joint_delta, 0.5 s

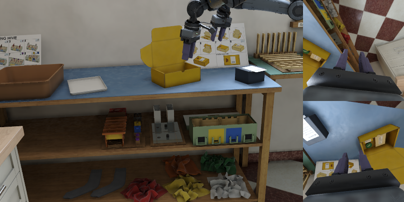R joints -19 24 -29 135 -50 -91 101, 258 -121 1112, 33 1 -95, 24 97 9, 34. L joints -59 5 -34 143 74 -54 -25, 92 201 1090, 16 8 -98, -46 89 0, 36. Torso joints 722. Base. Camera -1012 1045 1392, 81 -47 -34, -52 -85 -5

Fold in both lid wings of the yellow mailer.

R752727250493526660597500 L554610516481350454552500 B500500500
